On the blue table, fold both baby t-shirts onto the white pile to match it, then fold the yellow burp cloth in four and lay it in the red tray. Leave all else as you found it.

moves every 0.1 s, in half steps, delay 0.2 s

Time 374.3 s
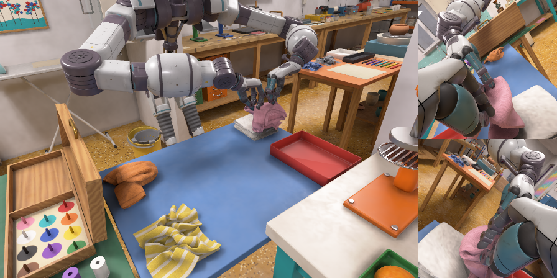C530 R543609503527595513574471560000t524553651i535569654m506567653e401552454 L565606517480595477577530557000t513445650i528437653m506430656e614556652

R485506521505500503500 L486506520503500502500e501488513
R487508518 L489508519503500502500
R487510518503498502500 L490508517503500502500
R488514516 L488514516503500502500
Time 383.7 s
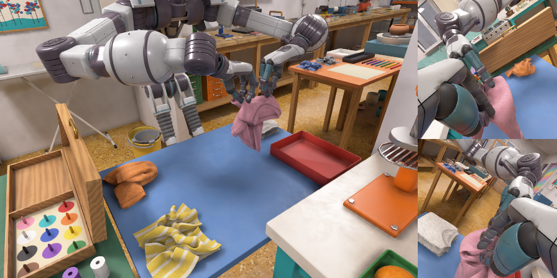C530 R526580453524595518575470559000t523553651i535569654m506567653e387541454 L547578468476595481576530558000t513445650i528437653m506430656e611557596

R480518449498500499500e496506502 L479518451
R480522462498500499500e493506503 L479522461497500498500
R480524473496500499500 L481524472495500497500
R479534485494500498500 L479534488495498497500
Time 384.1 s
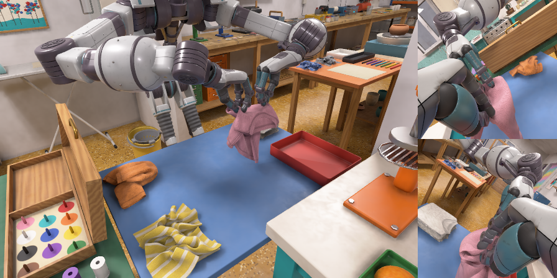C530 R521584441525595517575470559000t523553651i535569654m506567653e386542455 L542581456477595480576530557000t513445650i528437653m506430656e607558585

R478542497495500497500 L477542498495498497500e497518505
R479538509497500498500 L478540511494500498500e501516513
R478528521 L478528521
R475520532498500499500 L475522532
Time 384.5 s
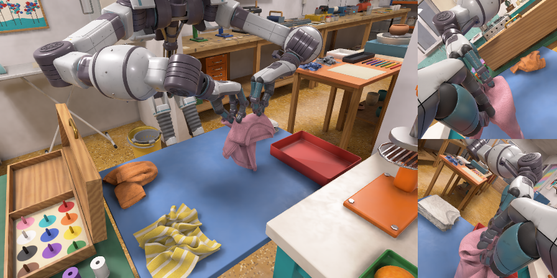C530 R517591437527595514574471560000t523553651i535569654m506567653e383545456 L538588452479595478577530557000t513445650i528437653m506430656e605562582

R473520538 L471520538500500500500
R476520534e468498511 L476520534
R478522528 L480520528
R481526523 L482526522
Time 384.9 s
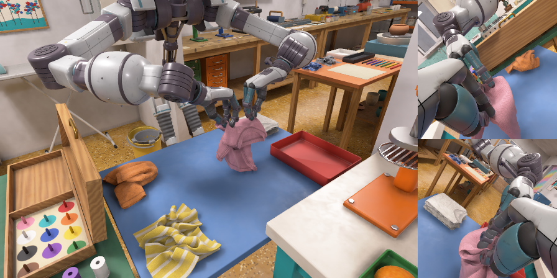C530 R512596443527595513574471561000t523553651i535569654m506567653e376547459 L533594458480595476577531556000t513445650i528437653m506430656e605564587

R483530520 L483528520
R487526518 L487526518
R488526516 L488526516
R491524513 L490526515
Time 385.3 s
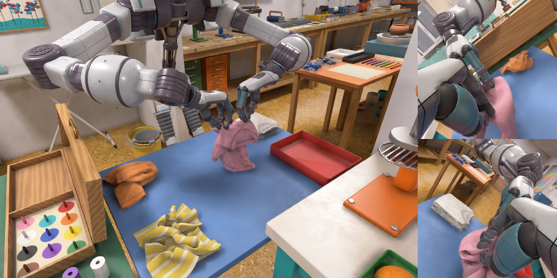C530 R507602449527595513574471561000t523553651i535569654m506567653e370548461 L529599463480595476577531556000t513445650i528437653m506430656e606567591

R493522510 L492522511
R495514507 L495514507
hold
hold
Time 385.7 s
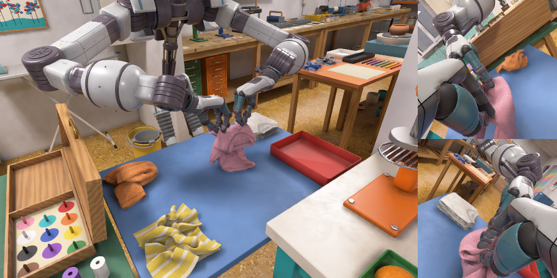C530 R505607452528595513574470561000t523553651i535569654m506567653e368550462 L526604466480595476577531556000t513445650i528437653m506430656e605570594

hold
hold
hold
hold
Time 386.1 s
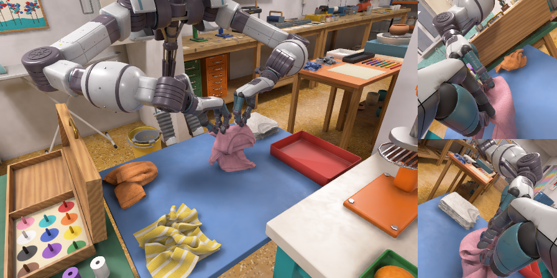C530 R505607452527595513574470561000t523553651i535569654m506567653e368550462 L526605467480595476577531556000t513445650i528437653m506430656e605570594

hold
hold
hold
hold
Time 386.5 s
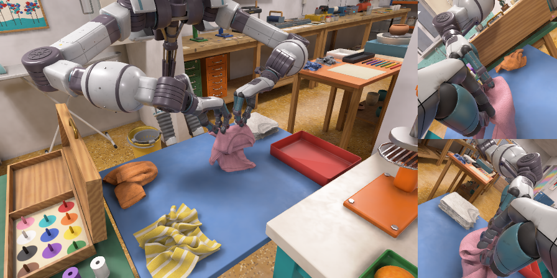C530 R505607452527595513574470561000t523553651i535569654m506567653e368550462 L526605466480595476577531556000t513445650i528437653m506430656e605570594

hold
hold
hold
hold
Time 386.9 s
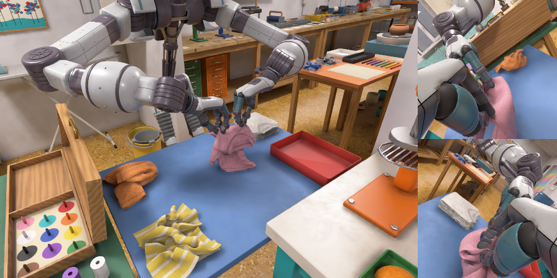C530 R505607452527595513574470561000t523553651i535569654m506567653e368550462 L526605466480595476577531556000t513445650i528437653m506430656e605570594

hold
hold
hold
hold
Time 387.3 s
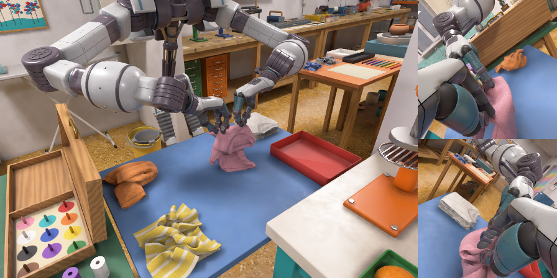C530 R505607452527595513574470561000t523553651i535569654m506567653e368550462 L526605466480595476577531556000t513445650i528437653m506430656e605570594

hold
hold
hold
hold
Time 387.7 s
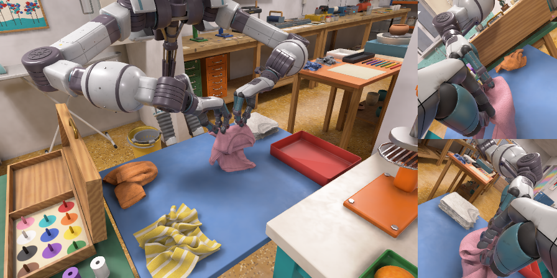C530 R505607452527595513574470561000t524553651i535569654m506567653e368550462 L526605466480595476577531556000t513445650i528437653m506430656e605570594

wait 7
R498504506500498500500 L497504508500498500500
R496508512500496500500 L494508515502494501500e507494515
R496510517500494503500 L492510521502492501500
R496510517500494503500 L491508523500494500500
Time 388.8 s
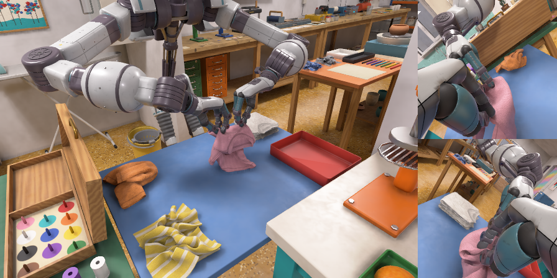C530 R505608452527595513574470561000t524553651i535569654m506567653e368550462 L526605467480595476577531556000t513445650i528437653m506430656e605570594

R495512518502492501500 L489514526502494501500
R493512520502492501500 L492514526502492501500
R495514521502492501500 L490514527502490501500
R495514524500492503500e501498498 L489514529500492500500
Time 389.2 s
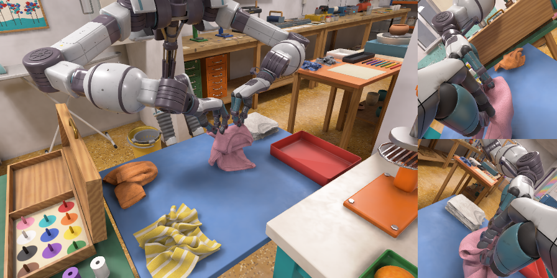C530 R504610456526596514572471564000t524553651i535569654m506567653e368551463 L524607471480595476574531560000t513445650i528437653m506430656e607570599

R494514525499492502500 L488514531500492500500
R494512525500492500500 L490514532500492503500
R493516527502492501500 L490516532502492501500
R494516525502492501500 L488516531502492501500
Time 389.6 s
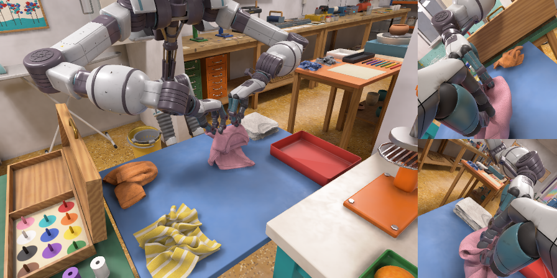C530 R503613461524596516567472568000t524553651i535569654m506566653e368551462 L522610478482595475569530565000t513445650i528437653m506430656e608571604

R494516525502492501500 L488514531502492501500
R493518527502492501500 L489518534502492501500
R495518528502492501500 L489518534502494501500
R495518528502494501500 L490518532502494501500
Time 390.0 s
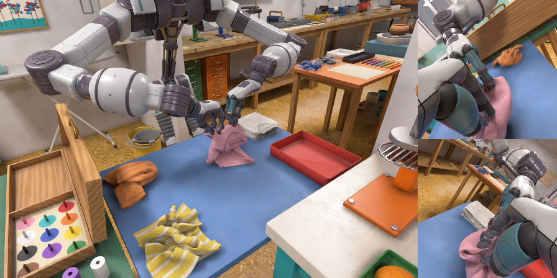C530 R501616467522596519563471572000t524553651i535569654m506566653e368553463 L520614485482595475565531570000t513445650i528437653m506430656e608574611

R493520527503496502500 L492520529e502504526
R494520525503496502500 L491520530502496501500
R494520525503496502500e500502500 L492520529503498502500
R494522525 L493522527503498502500
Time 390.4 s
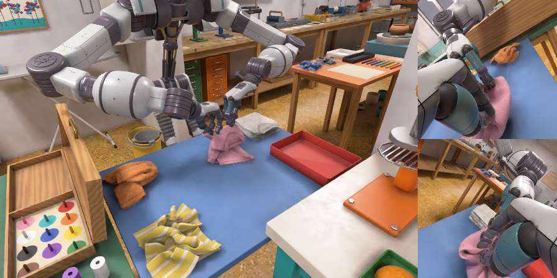C530 R500620473520596521560471574000t524553651i535569654m506566653e368555464 L517618491482595475562530573000t513445650i528437653m506430656e608576617

R495522521502498501500 L494522523502498501500
R496522519502498501500 L493522520502498501500
R496522517 L495520518
R497522515 L496522517
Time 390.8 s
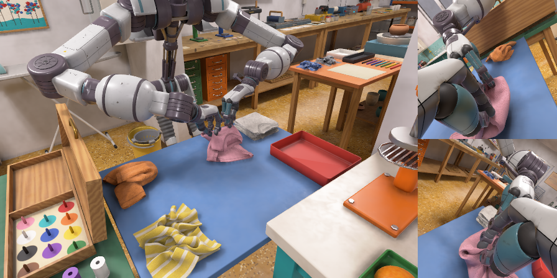C530 R498625478519596523559471575000t524553651i535569654m506566653e368557464 L516622497482595476560530574000t513445650i528437653m506430656e607578622

R496520512 L496522512
R498518510 L496520509
R498512506 L498512506
R499506502
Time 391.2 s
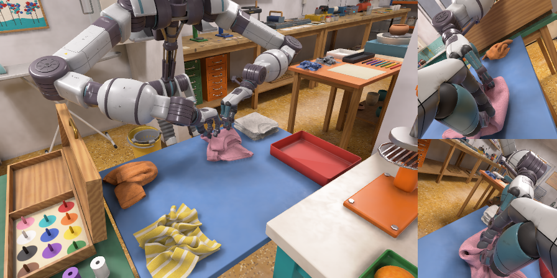C530 R498629481518596523559470575000t524553651i535569654m506566653e368559465 L515627501481595477559530575000t513445650i528437653m506430656e606579625

hold
hold
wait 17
R497502500499502502500t502527488i494479491m500492496 L502504501t512473488i501518491
R496504499498504503500t500516494i494486495m500496498 L503508502t510484494i501511495m500511494
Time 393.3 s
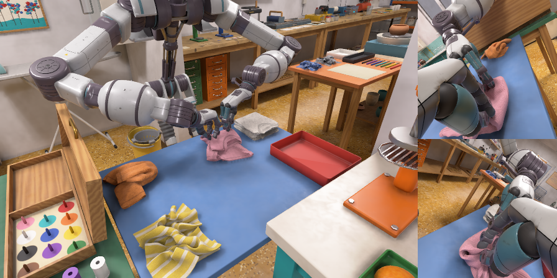C530 R497631482518596523559470575000t524553651i535569654m506566653e368559465 L514628501481595477560530575000t513445650i528437653m506430656e606580626

R494504498496504502500t499499500i495497498m500503500 L504510505t509502501i502497500m500502497
R496504499496504502500t498493502i496501500m500504501 L504510505t509507503i502495501m500502498
R496504499498504503500t499489502i498505500m500508501 L504508505t510512503i501491501m500499498
R494502498498504503500i498503500m500505501 L504506505t506509502i500494501m500499499
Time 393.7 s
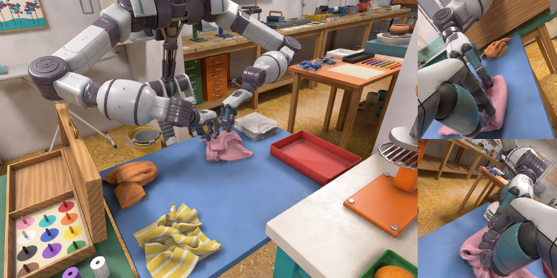C530 R496632482517596521561473574000t522551652i531570654m506568653e367559465 L515630502481595477560530575000t514447651i530435653m506429656e606580626

R494502498496504502500t500492501i499505500m500505501 L504506505t501507501i500494501m500495500
R494502498496504502500t500499500i500501500m500501500 L504504505t499502500i500498500m500498500
R495502497499504502500t500497500i500504500m500503500 L502502504t499504500i500496500m500495500
R497500498499504502500t500500499i500501500m500501500 L502502504t499501500i500499500m500499500
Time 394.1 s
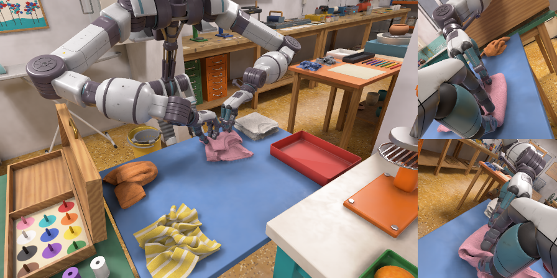C530 R495633481516597518564476573013t521540654i529574654m506575655e365558466 L516631503481595477559530575009t523457653i530427655m506428654e606580628

R497502498499506502500t500496500i500504500m500504500 L502504504t499504500i500496500m500496500
R497500498499506502500t500499500i500501500m500501500 L505502503t500502500i500498500m500499500
R497500498499506502500t500496500i500504500m500504500e493488500 L504502505t500505500i500495500m500495500
R497500498497506500500t500499500i500502500m500501500 Lt500501500i500499500m500499500
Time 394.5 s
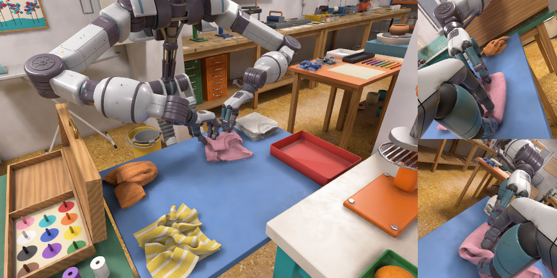C530 R495633481515597517567477571016t521539653i530576654m506577655e364557466 L516632504481595477559530575014t522459653i530425655m506425654e606579629

R495500497497506500500t500495500i500505500m500504500 L502502504t500504500i500496500m500496500
R494502498499504502500t501494500i500506500m500506500 L502502504t500506500i500494500m500494500
L503500502t500507500i500493500m500493500
L502500501
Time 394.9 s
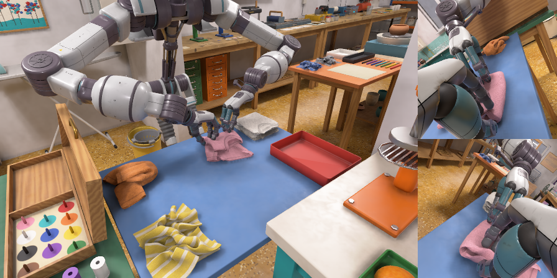C530 R493633480515598515570479568025t521535653i530581654m506581655e362555466 L517632505481595477559530575022t521463653i530421655m506420654e606579630

Rt500499500
hold
R500496500 L500498500
R502486501499504502500 L500486500501500498500
R503476502497508505500t500499500 L501470498504502498500
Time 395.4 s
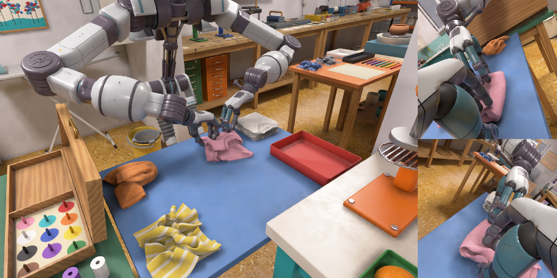C530 R493633480515598514570479568034t522531653i530585654m506585655e362555467 L517632505481595477559530575034t521469653i530415655m506414654e607579630

R504466501495510507500 L503458495507504497500
R506460499495510507500i500501500m500501500 L505452493508504496500t500501500i500499500
R505456496493512507500 L509450491508504496500
R506458495494516508500 L510452490508504496500
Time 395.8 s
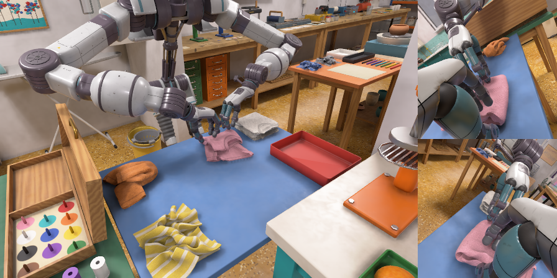C530 R494629480513598512573482565034t522531653i530585654m506585655e361552466 L518628505482596479560528575034t521469653i530415655m506414654e608576628

R505458489495518507500 L514456488509502494500e513468468
R503460485495518507500t500499500 L516462487510500493500m500499500
R497462476497520505500e488470499 L523464485509498491500
R491464467498522506500 L527466482509496491500
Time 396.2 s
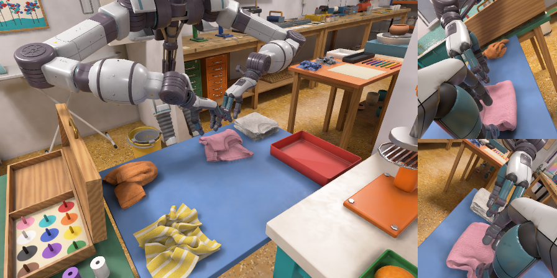C530 R495619478508599506582489557035t521530653i530586654m506586655e360547465 L520617503486598485563520575035t521470653i530414655m506414654e611570622

R486466458498522506500 L534468480509494491500
R483468451497520505500i500501500m500501500 L539470479509494491500t500501500i500499500
R479474446498520503500 L542476478509496494500
R477476442498518503500 L543480477509496494500
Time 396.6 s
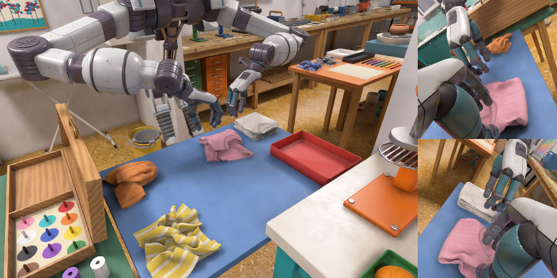C530 R493611471505600503590494544036t521529653i530586654m506586655e357541465 L526610500492599491562512577036t521470653i530414655m506413654e612565617

R476482444497516505500 L543486477507496493500
R478486445497516505500 L539492479506496492500
R480490452499514504500 L534496483505498493500
R483492461499510502500e493486503 L529498486503498495500
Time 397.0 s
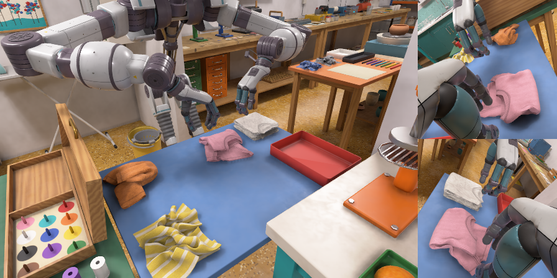C530 R488606459502600501595498531037t521529653i530587654m506587655e353538467 L535605495497600497560504580037t521471653i530413655m506413654e614561613

R491496479 L519498491
hold
L500498500500500500500
hold
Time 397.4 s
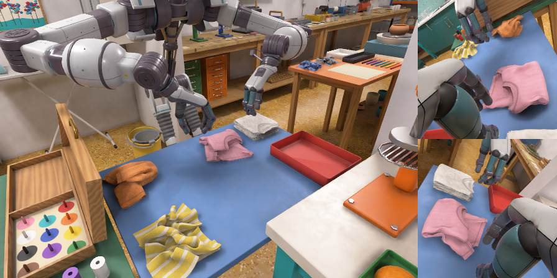C530 R485605451500600500597500524037t521529653i530587654m506587655e351536468 L542605492500600500559500581037t521471653i530413655m506413654e614559611

L500502497
R503508502500502500500 L498506489500502500500e498496489
R508516506i500499500m500499500 L497510476500506500500t500499500i500501500
R511522508500504500500 L497514466500508500500
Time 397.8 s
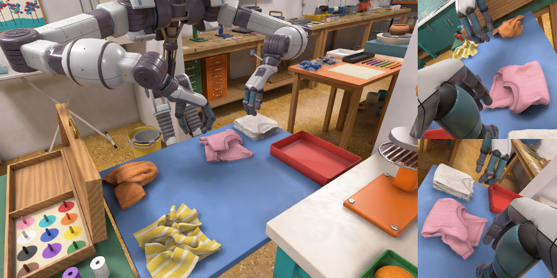C530 R485605451500600500597500524037t521529653i530587654m506587655e351536468 L542605492500600500559500581037t521471653i530413655m506413654e614559610

R511528508500506503500t500501500m500498500 L494524459500510500500i500502500m500501500
R513532509502506501500t500503500i500499500 L494526457500510500500t501496500i500502500
R515534510500506500500t501507499i500496499m500498499 L491528454500510500500t500499500
R515538510498506499500t500501500i500499500m500499500 L490532456500512500500t500497500i500502500
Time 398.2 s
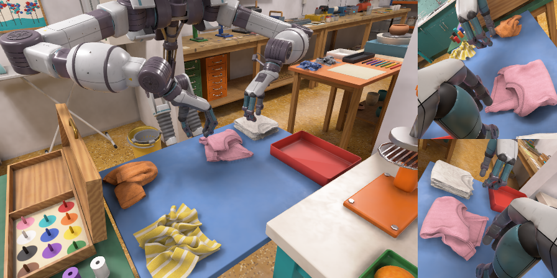C530 R487610453499600500598501520036t521530653i530586654m506586655e352537468 L541608484500600500564500577035t521470653i530414655m506414654e612560604

R513538509498506499500t500504499i500497499m500497499 L488536458500514500500t500494499i500505499m500503500
R512542511500506497500t499498501i500501501m500499501 L486540461497512500500t500501500i500501500m500500501
R511542508500504497500t500501500m499500500 L484540464496510502500t500501500m500501500
R510542507501504496500t500506499i500497500m500499500 L485542470496508502500
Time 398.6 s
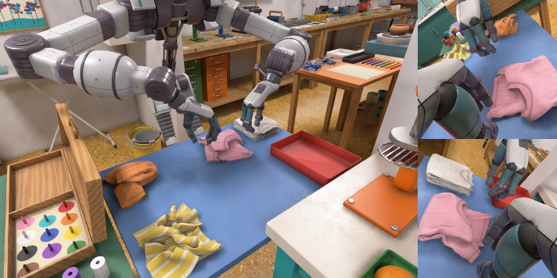C530 R490617455500600500599500517030t522533653i530584654m506584654e355540467 L539615476500600501570500571030t521466653i530417654m506415654e608564594

R509540504500504493500t500499500i500498500m500499500 L486542471496506502500e483518476
R509538504500504493500t500498500i500499500 L486542475498506503500
R507536505 L487538481498504503500t500501500
R506530502501502496500e503508500 L488534486496504502500t500500501m500501500
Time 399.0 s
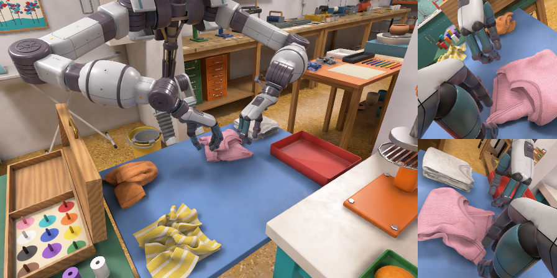C530 R493627457503600501599497513026t522536653i530582654m506583654e356544467 L535625468498600499575503566030t521467653i530417655m506416654e603569588

R504524501501502496500 L493528490
R503512500 L496516495497502500500
hold
Lt500500499
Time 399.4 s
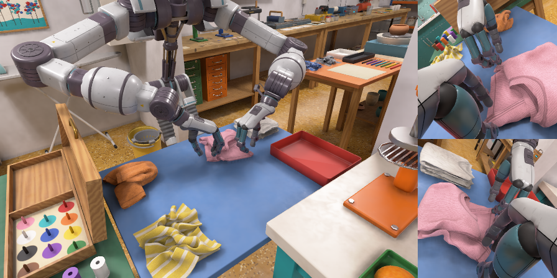C530 R494633457506600501599494512029t521533653i530583655m506583655e357547467 L533631465496600497577505564030t521467654i530417655m506417654e600573585

hold
hold
R500504503 L500504500
R500508503498500499500 L499508502
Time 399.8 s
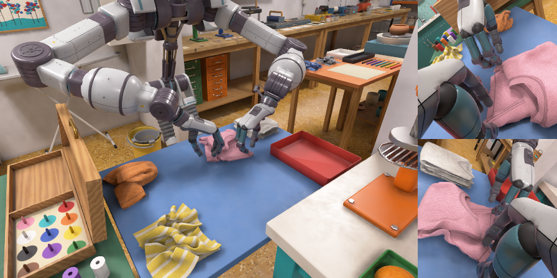C530 R494633457506600501599494512029t521533653i530583655m506583655e357547467 L533631465496600496577505564030t521467653i530417655m506417654e600574585

R502512504 L500512503
R502514504 L500512503
R501514506 L500510503
R500510503 L500508503
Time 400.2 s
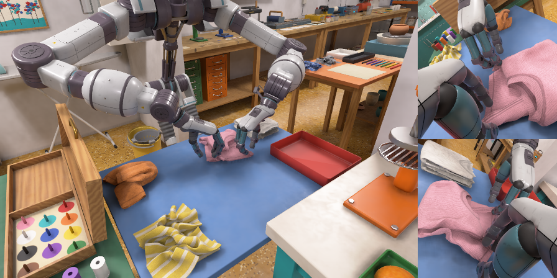C530 R494635458507600501599493512029t521533653i530583655m506583655e357548467 L533633465496600496577505564030t521467653i530417655m506417654e600575585

L500504500
R500502500 L500502500502500501500
hold
hold
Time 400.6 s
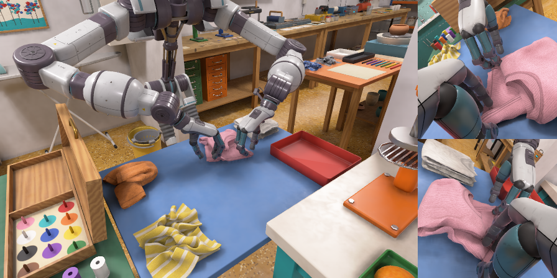C530 R494636458507600500599493512029t521533653i530583655m506583655e357549467 L533635466496600496577505564030t521467653i530417655m506417654e600575586

hold
R500502500 L500502500
R500504500 L500504500
R500506500 L500506500
R500506500 L500506500
R500506500 L498506499
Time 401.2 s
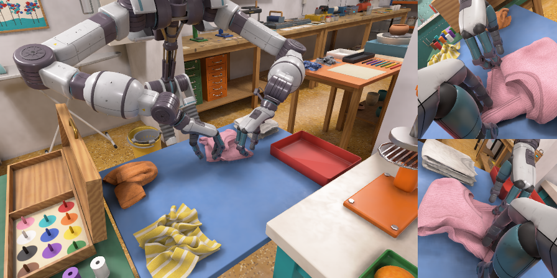C530 R494637458507600501599493512029t521533653i530583655m506583655e358549467 L533635466496600497577505564030t521467653i530417655m506417654e599576586

R500506500 L498506499
R500506500 L500506500
L500506500
R500504500 L500504500
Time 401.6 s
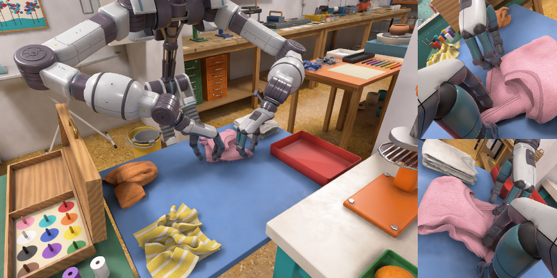C530 R494638458507600501599493512029t521533653i530583655m506583655e358550467 L533636466496600497577505564030t521467653i530417655m506417654e599576585

R500506500 L500506500
hold
Lt500500501
Ri501501500
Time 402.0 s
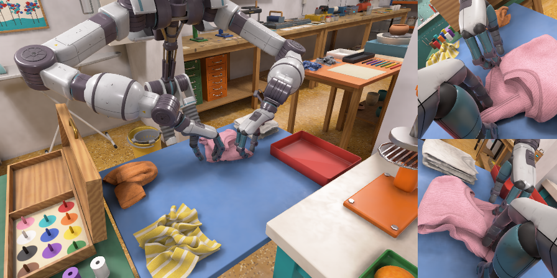C530 R494639458507600500599493512029t521533653i530582655m506583655e358550467 L533637466496600497577505564030t521467653i530417655m506417654e599577585

hold
Rt500501500i500499500m500498500 Lt500499500i500502500m500501500
R498504499i500499500m500499500 L498506499t500497499
R496504499t501510498i500494499m500497499 L497506498t501490498i500506499m500503499
Rt500501500i500498500m500497500 Lt502480495i500512497m500506498
R494504498t500502501i500496500m500496500 L495504497t502477494i499513496m500507498
R494504498t499500501m500497500 Lt503473490i499517494m501510497
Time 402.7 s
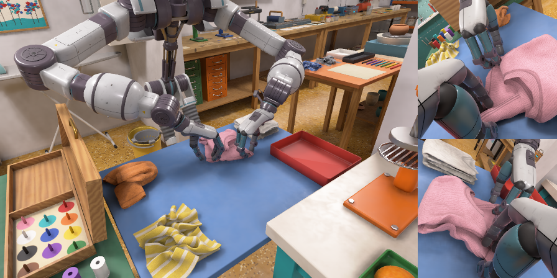C530 R494639459507600501599493512022t522538652i530580654m506581654e358550467 L533637466496600497577505564022t522462652i530421654m506419654e599577585

R494504498i500496500m500496500 L497500498t502479490i499515494m501509497
R493504500t500504500i500495500 L497504498t502480491m500507498
Rt500504500m500496500 L498504496t502480491i500516494m500506498
R494506498t500504500i500495500 L498506496t503479491i500517494
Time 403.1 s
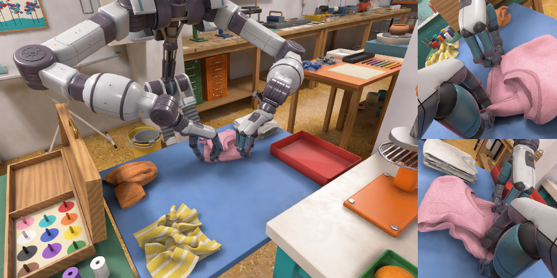C530 R493639458507600501599493512019t521538653i530578655m506576654e357550468 L532638465496600497577505564000t523447649i529428652m506428651e598577585

R494506498t500504500i500494500m500496500 L498506496i500518493m500506498
R494506498t500504500m500496500 L497506498t503478490m500506498
R493508500t500504500i500493499m500495500 L497506498i501519493m500506498
R493508500t500504500i500498499m500495500 L498506496t503477490m501506498
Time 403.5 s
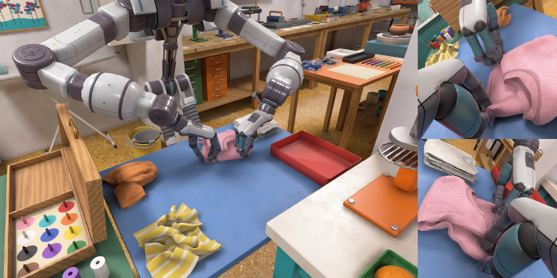C530 R492639458507600501599492512010t522543653i530574655m506572654e356549468 L531638464495600497577505564000t523447649i529428653m506429651e598577584

R494508498t500504500m500495500 L498506496
Rt500504500m500495500 Li498520493m501505499
R496506499t500504500m500494500 Lt502476489i498520492m500505498
Rt499504500m500494500 L500506500
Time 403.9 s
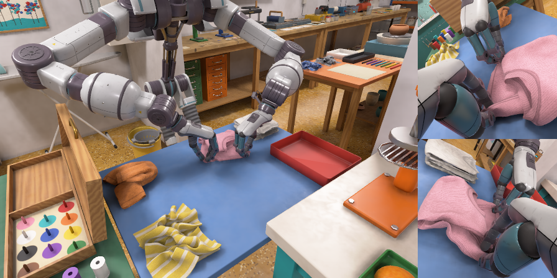C530 R492639458508600500599492512002t522547653i530573655m506567655e355549468 L531638464495600497577506564000t524447650i531428653m506432651e597578584

R498508499t499504500i500499500 Lt503474489i500521492m500505498
Rt499505500
Rt500508498i500495499m500496498 L500506500t502474488
Rt502522491i499486495m501491495 Lt502473488i497522491m500506498
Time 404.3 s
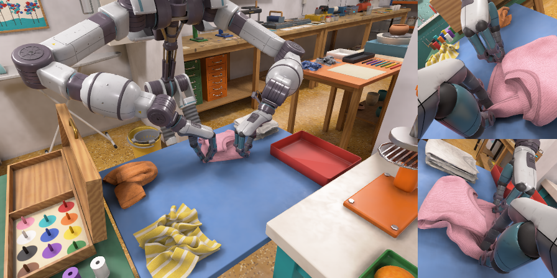C530 R491639458508600500599492512000t522550654i530573655m506562656e355549468 L530637464495600497577506564000t524447650i531429654m506433651e597578584

Rt504534484i499478491m501487493
Rt504535483i499477490m502487493
Lt504473487i500524490m501507497
hold
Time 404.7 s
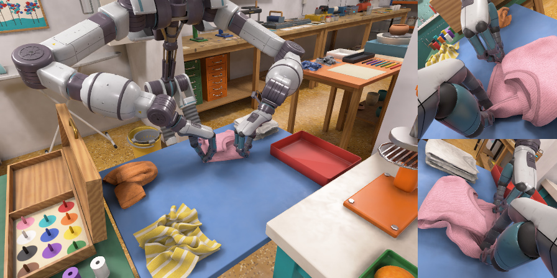C530 R491639458507600500599493512000t523555653i530571654m505557653e355549468 L530637464495600497577506564000t522447651i529428654m505433652e597578584

Rm498492495
Rt502528485m498497498 Lt503472487
R498498499 L500500500
R500488497 L500490500
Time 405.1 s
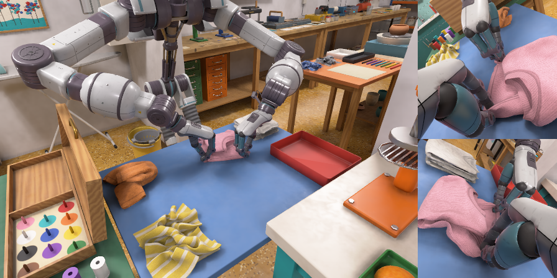C530 R491639458507600501599493512000t523560651i530570654m507550649e355549468 L530637464495600497577506564000t523447651i531429654m506434652e597577583

R501476498 L500476500
R502468497 L500466500500500497500m500507497
R501462496497496500500 L497460500496500495500
R497462493493492500500 L496460499495500494500
